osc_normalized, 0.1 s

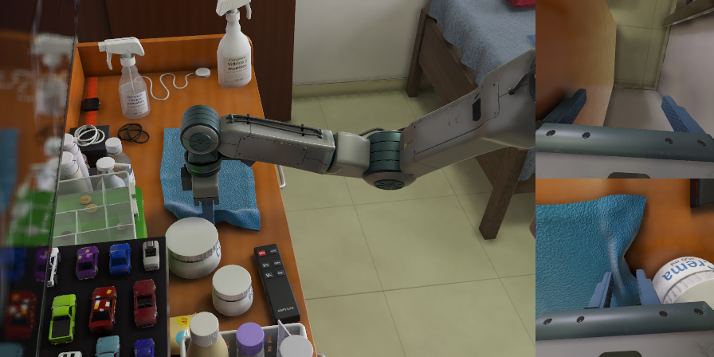R 574 -487 818, -1 3 -100, 3 100 3, 33. L 600 240 817, 0 0 -100, 0 100 0, 110. Camera 577 367 1697, -10 -73 -68, -99 14 1

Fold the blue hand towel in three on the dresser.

[0.001, -0.015, -0.005, 0.000, 0.000, 0.000, 0.56, 0.000, 0.000, 0.000, 0.000, 0.000, 0.000, -1.00]
